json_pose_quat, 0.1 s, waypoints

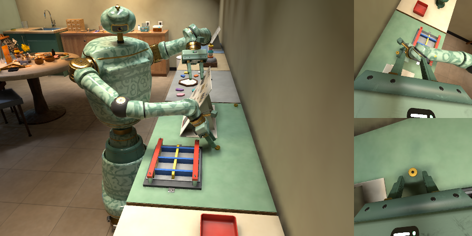R 668 44 41, 44 33 -84, 59 -81 -1, 48. L 556 49 332, 47 -43 -77, -67 -74 0, 40. Base. Camera 1192 -777 652, -60 66 -45, 74 67 -2
{"right": {"position": [0.668, 0.044, 0.041], "rotation": [0.093, -0.912, -0.294, -0.272], "gripper": 0.048}, "left": {"position": [0.556, 0.049, 0.332], "rotation": [0.122, 0.878, -0.339, 0.315], "gripper": 0.040}, "base": [0.000, 0.000, 0.000]}

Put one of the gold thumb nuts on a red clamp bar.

{"right": {"position": [0.681, 0.053, 0.018], "rotation": [0.092, -0.913, -0.291, -0.270]}}
